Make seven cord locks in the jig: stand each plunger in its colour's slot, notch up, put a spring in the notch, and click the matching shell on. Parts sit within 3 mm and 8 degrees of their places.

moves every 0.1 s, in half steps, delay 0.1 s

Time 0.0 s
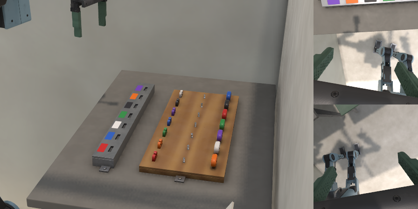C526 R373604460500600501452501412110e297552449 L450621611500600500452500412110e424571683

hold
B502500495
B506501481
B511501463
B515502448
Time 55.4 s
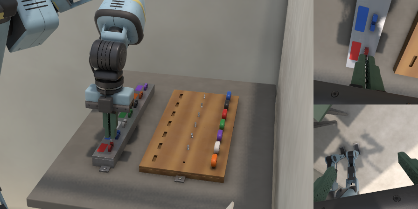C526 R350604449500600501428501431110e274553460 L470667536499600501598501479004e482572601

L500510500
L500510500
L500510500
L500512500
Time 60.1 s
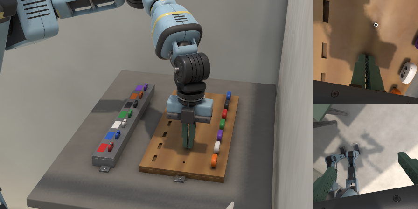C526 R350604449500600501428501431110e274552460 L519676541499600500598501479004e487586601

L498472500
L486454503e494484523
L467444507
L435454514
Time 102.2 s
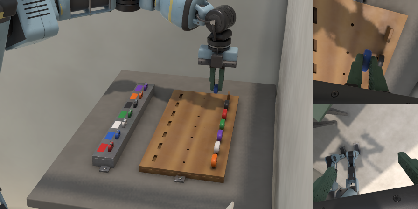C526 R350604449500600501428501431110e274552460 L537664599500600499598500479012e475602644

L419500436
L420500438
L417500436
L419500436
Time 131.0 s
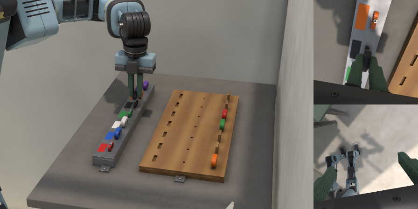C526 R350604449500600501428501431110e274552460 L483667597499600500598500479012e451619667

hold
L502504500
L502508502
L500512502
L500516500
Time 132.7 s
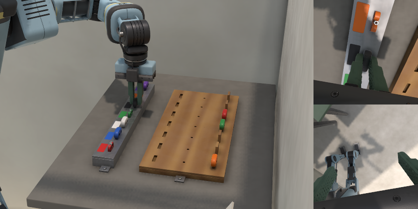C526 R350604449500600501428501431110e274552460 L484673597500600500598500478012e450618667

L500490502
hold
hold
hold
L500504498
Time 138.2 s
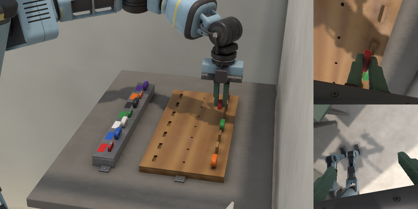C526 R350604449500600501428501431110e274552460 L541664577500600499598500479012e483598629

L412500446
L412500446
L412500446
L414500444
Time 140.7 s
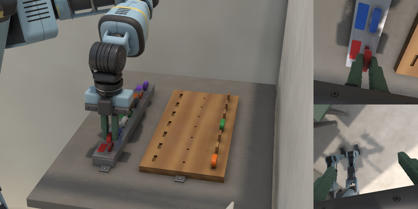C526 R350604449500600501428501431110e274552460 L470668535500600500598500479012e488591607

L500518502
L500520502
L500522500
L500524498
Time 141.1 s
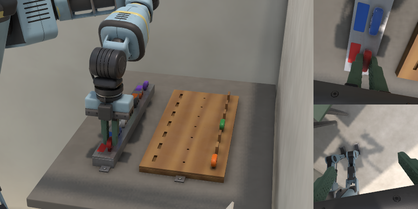C526 R350604449500600501428501431110e274552460 L470673535500600500598500479012e488592606

L500524500
L500530500
hold
hold
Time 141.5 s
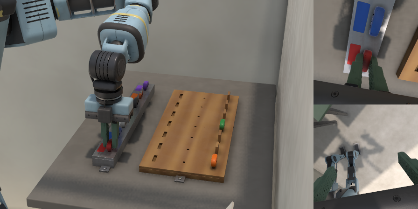C526 R350604450501600500428501431110e274552460 L470673535500600500598500479012e488592605

L500520500
L500508500
L500498502
L500492502
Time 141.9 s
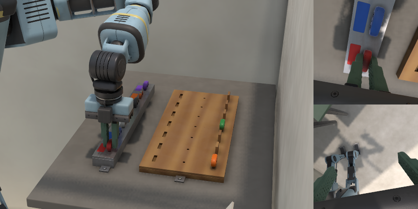C526 R350604449500600501428501431110e274552460 L470673535500600500598500479012e488592606

L500490502e501506508
Le501506506
hold
hold
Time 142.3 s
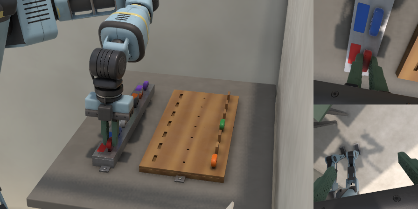C526 R350604449501600501428501431110e274552460 L470672535500600500598500479012e488593607

L500504498
L500508498
L500508498
L500504500500500500514
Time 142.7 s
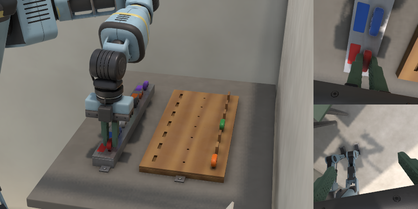C526 R350604449500600501428501431110e274552460 L470673535500600500598500479012e488593606

L500502500
hold
hold
L500498500
L500482500
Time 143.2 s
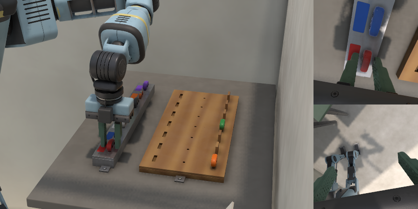C526 R350604449500600501428501431110e274552460 L470673535500600500598500479026e488593606

L506464499
L535464493
L571476485
L594488479
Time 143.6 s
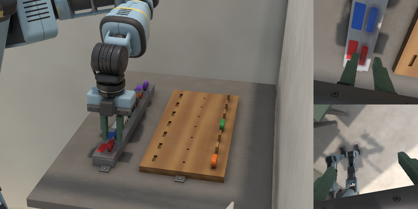C526 R350604449501600501428501431110e274552460 L475667534500600500598500479026e487590607

L606496476e503506486
L610500475e504512478
L610502477e505514467
L610500477
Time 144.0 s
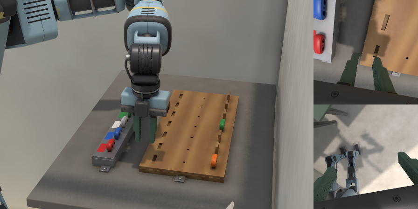C526 R350604449501600501428501431110e274553460 L500666528499600500598501479026e488592602

L610500475
L610502475
L608502475
L592502479
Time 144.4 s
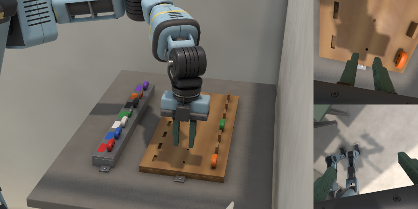C526 R350604449500600501428501431110e274552460 L524666522498600500598501479026e488595589

L573504483
L541512492
L514516497
L502512500
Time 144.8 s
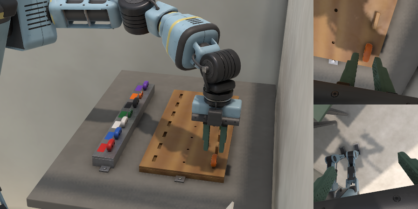C526 R350604449500600501428501431110e274552460 L534668520499600499598501479026e487599579

hold
L500502500
hold
hold
L500514500e500512502
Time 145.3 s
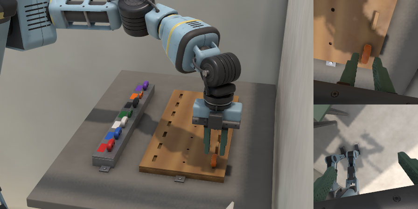C526 R350604449500600501428501431110e274552460 L534668520499600499598501479026e487599579

L500528502e502520500
L500530502e500518500
L500522500
L500514500
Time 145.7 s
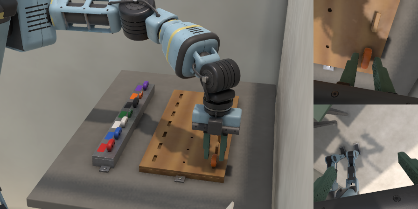C526 R350604449500600501428501431110e274552460 L534673520499600499598501479026e487603579

hold
hold
L500500500500502500474
hold
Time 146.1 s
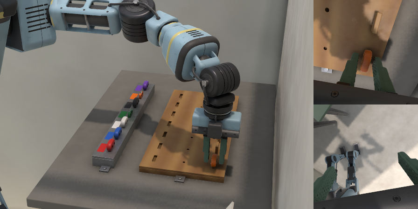C526 R350604449500600501428501431110e274552460 L534675520499600499598501478024e487603579

hold
hold
hold
L500492500
L500480500
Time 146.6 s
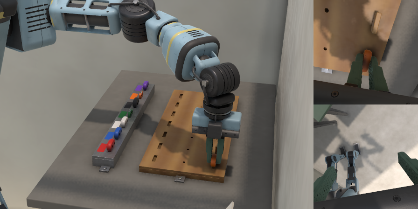C526 R350604449500600501428501431110e274552460 L534675520499600499598501478012e487603579

L500466500
L496458504
L487462527
L473470553
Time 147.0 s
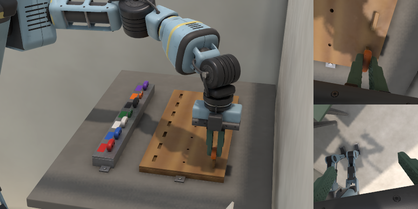C526 R350604449500600501428501431110e274552460 L533666522500600499597500478012e488598584

L461482576e508478604
L454494587e501492616
L453500591500498502500
L451500591
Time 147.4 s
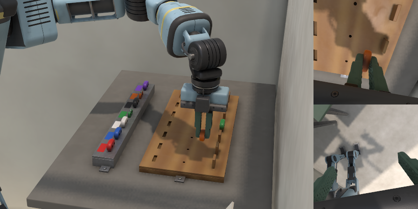C526 R350604449501600501428501431110e274553460 L524664540500600499598500478012e488595607

L451500591
L453500593
L453500591
L453500591
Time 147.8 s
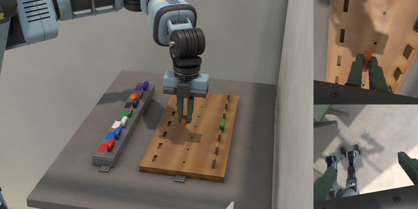C526 R350604449501600501428501431110e274553460 L515664558500600499598500479012e482596630

L453500591
L453500591
L453502593
L453502593
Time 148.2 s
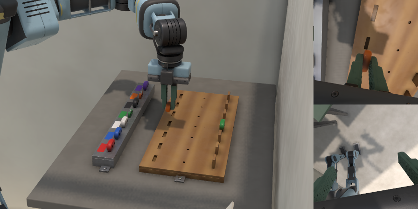C526 R350604449501600501428501431110e274553460 L505664577500600499598500479012e471606650

L453500593e425554576
L453500591e420548566
L453500593502498500500e413544561
L454500589e413544551
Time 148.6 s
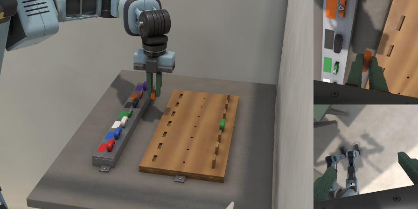C526 R350604449500600501428501431110e274552460 L495664597500600499598500478012e453617666

L461502576
L469504557502500502500
L483510534
L495514511
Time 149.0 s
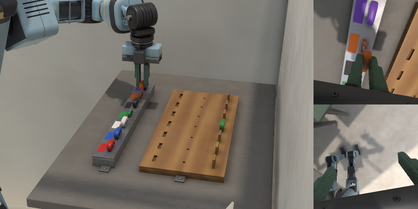C526 R350604449501600501428501431110e274552460 L487665612500600500598500479012e439623672

L500512500
L502506498
hold
hold
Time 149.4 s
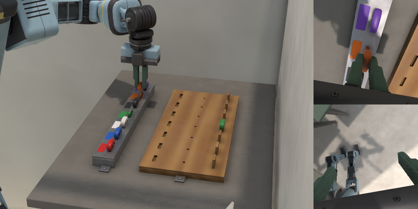C526 R350604449500600501428501431110e274552460 L487667612499600500598501479012e439623672

L500504500
L500510500
L500514500
L502516500
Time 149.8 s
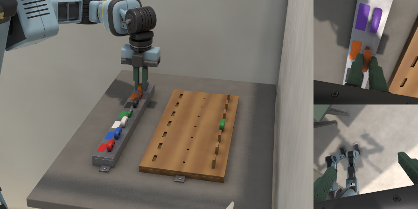C526 R350604449500600501428501431110e274552460 L487669612499600500598501479012e439624672

L500518500
L500520500
L500522500
L500524500
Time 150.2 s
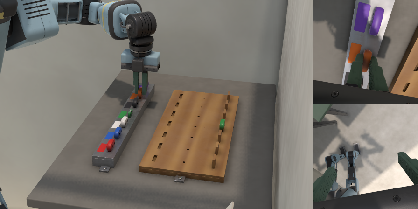C526 R350604449501600501428501431110e274552460 L487673612500600500598500479012e439624672

L500522500
L500530502
L500530502
L498528502
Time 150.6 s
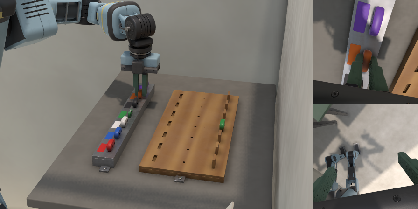C526 R349604449501600501428501431110e274552460 L487673612501600500598499479012e438624672

L498518502
L500508502
L500498502
L500492504
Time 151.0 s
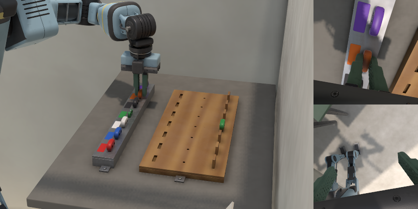C526 R350604449500600501428501431110e274553460 L487673612499600500598501479012e438624672

L500490502
hold
hold
hold
L500504500
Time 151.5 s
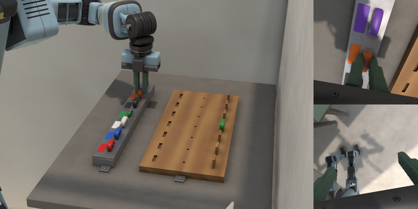C526 R350604449500600501428501431110e274552460 L487672613499600500598501479012e438624672

L500508498
L500508498
L500504500500500500514
L500502500
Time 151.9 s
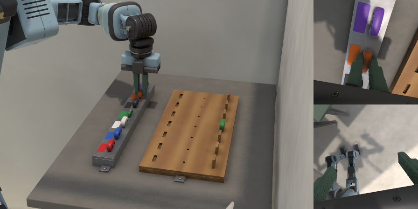C526 R350604449500600501428501431110e274552460 L487673612499600500598501479024e438624672

hold
hold
L500496500
L500480500
